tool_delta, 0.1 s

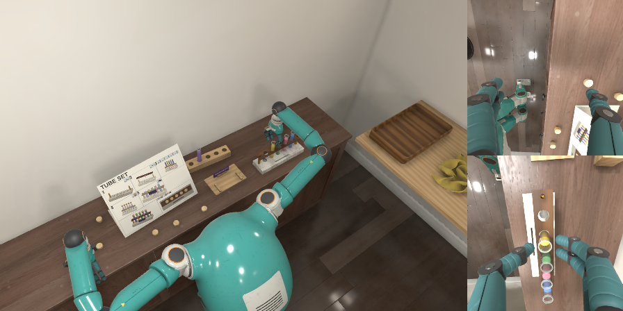R 233 1412 1260, -2 100 1, -56 -2 83, 33, tips 0 -26 145, 12 24 147, -12 25 147. L -545 1406 570, 1 100 1, -57 0 82, 126, tips 0 75 145, 12 -74 147, -12 -74 147. Base. Camera 2382, 1 77 63, 100 -2 0

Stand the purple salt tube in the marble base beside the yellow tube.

R530517482500501501501t500499500i500500500m500500500 L500500500 B500500500
